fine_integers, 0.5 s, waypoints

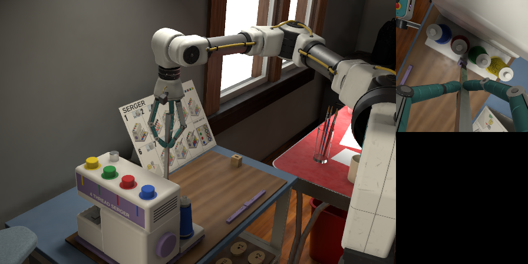R 577 -209 1074, 0 0 -100, 97 -23 0, 4, tips 0 -8 200, 7 4 200, -7 4 200. Base. Camera 67 786 1668, 35 -83 -44, -91 -41 4
57660,-20864,107425,-24679,-19439,-82,387,0,-845,19994,742,353,19955,-747,370,19954,0,0,0

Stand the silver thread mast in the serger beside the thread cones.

57332,-20732,106884,-24680,-19443,-84,1428,0,-166,19767,-1928,-331,18853,1919,-322,18850,-8,8,-1
